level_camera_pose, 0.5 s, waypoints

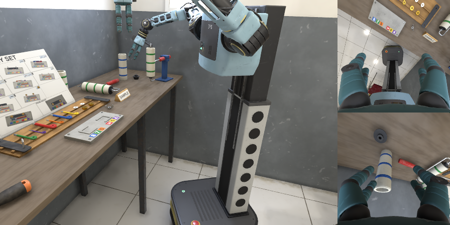R -234 282 1572, -45 89 -6, 13 0 -99, 80, tips 19 -48 131, 19 48 131, -19 47 131, -19 -48 131. L -169 65 940, 0 100 0, -20 0 98, 112, tips 19 66 131, 19 -66 131, -19 -66 131, -19 66 131. Base. Camera 1260, 1 40 91, 100 -3 0
R442570643455589494513500401080t500500500i500500500m500500500r500500500 L458516485500600500480500598112t500500500i500500500m500500500r500500500 B500500500

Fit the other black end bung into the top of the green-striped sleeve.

R443593655471596497511500401080t500499501i500500501r500500501
